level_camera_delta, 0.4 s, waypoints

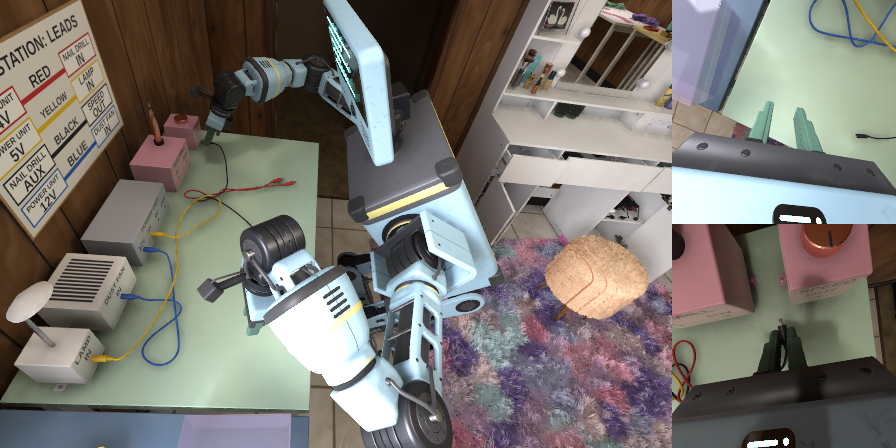R -328 669 964, -41 91 0, -3 -2 100, 10. L -75 588 305, -18 98 -6, -31 0 95, 30. Base. Camera 729, 10 72 69, 99 -14 0

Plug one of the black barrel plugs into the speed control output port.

R500502512500499500490 L500500499500500501500 B500500500
